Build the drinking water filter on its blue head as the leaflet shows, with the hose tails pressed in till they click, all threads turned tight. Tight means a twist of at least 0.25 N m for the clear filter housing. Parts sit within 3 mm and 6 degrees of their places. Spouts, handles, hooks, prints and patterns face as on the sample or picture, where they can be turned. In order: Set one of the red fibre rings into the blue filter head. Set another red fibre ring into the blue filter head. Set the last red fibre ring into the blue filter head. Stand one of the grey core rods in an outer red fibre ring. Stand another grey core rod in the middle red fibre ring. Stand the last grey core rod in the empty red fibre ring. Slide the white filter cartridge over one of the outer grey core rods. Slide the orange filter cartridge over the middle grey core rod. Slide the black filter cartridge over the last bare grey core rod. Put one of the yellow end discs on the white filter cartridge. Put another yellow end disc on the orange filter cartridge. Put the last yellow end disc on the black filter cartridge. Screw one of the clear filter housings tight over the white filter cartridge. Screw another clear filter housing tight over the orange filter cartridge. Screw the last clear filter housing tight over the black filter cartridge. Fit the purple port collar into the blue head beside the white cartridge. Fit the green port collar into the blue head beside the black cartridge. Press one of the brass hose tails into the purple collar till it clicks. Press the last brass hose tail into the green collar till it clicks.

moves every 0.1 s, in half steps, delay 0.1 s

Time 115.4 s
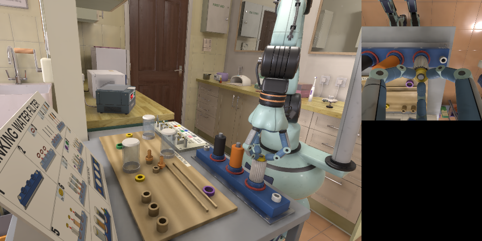C518 R562567371500600500498500400023t500479632i516509633m483509632e594455435

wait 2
Rt500504498i497497498m503497498
Rt500501500i499499500m501499500
Rt500498500i502501500m498501500
Rt500496500i504502500m496502500
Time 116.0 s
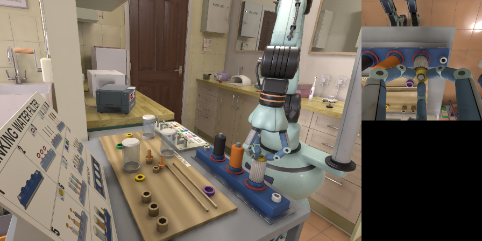C518 R562567371500600500498500400023t500479633i516509633m483509632e594455435

Rt500492500i509505500m492505500
Ri508505500m493505500
hold
Rt500499500
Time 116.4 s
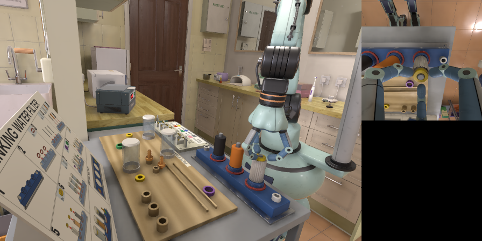C518 R562567371500600500498500400038t500472633i523513633m477513632e594455435

hold
hold
R500478500
R496456499
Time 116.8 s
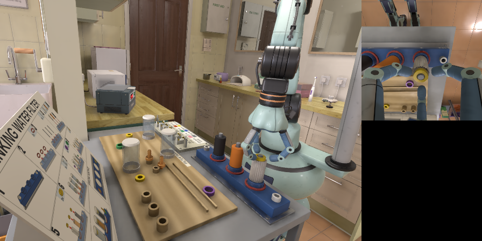C518 R562567371500600500498500400042t500471633i525514633m475514632e594455435

R482440502500502500500
R459432503t500497501i504503503m495503503
R431448503502504500500t500493508i511507513m487508514
R411474504502504500500t500486514i512507513m488507513
